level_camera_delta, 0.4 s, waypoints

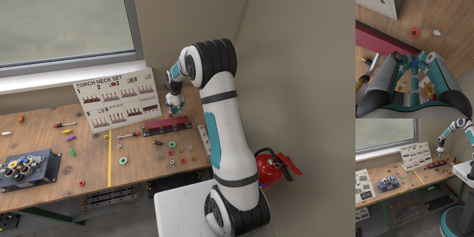R -11 753 631, 0 100 1, 97 0 -25, 14, tips 0 -16 147, 15 -5 147, 9 12 147, -9 13 147, -15 -5 146. Base. Camera 1702, 0 80 60, 100 0 0

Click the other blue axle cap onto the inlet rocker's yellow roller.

R496500494499500500486t500509495i489502495m493490493r506491493l509505495 B500500500
